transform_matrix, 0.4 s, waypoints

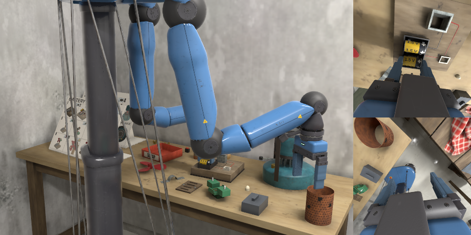R 444 -292 210, 0 0 -100, 0 -100 0, 94. L 369 309 73, 1 1 -100, 68 -73 0, 47. Base. Camera -276 -1233 666, 30 92 -24, 95 -31 0
right matrix: 1.000 0.000 0.002 0.444 0.000 -1.000 -0.001 -0.292 0.002 0.001 -1.000 0.210; gripper: 0.094
left matrix: 0.730 0.683 0.009 0.369 0.683 -0.730 0.005 0.309 0.010 0.003 -1.000 0.073; gripper: 0.047
base: 0.000 0.000 0.000

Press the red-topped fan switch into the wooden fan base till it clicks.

right matrix: 1.000 0.000 0.002 0.444 0.000 -1.000 -0.001 -0.293 0.002 0.001 -1.000 0.210
left matrix: 0.730 0.684 0.010 0.369 0.684 -0.730 0.005 0.309 0.011 0.003 -1.000 0.075; gripper: 0.060
